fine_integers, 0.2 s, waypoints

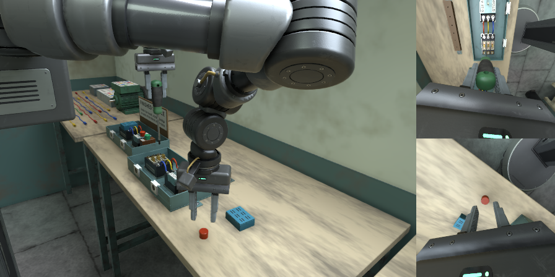R 350 -290 880, 0 0 -100, -76 65 0, 34. L 394 69 1083, 1 -1 -100, -98 18 -1, 34. Camera 73 -736 1272, 50 78 -36, 85 -53 2
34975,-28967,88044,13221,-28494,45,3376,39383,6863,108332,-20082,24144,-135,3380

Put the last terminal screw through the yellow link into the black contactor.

34970,-29134,86956,13086,-28554,42,3376,38650,2486,106805,-27225,15637,-152,46
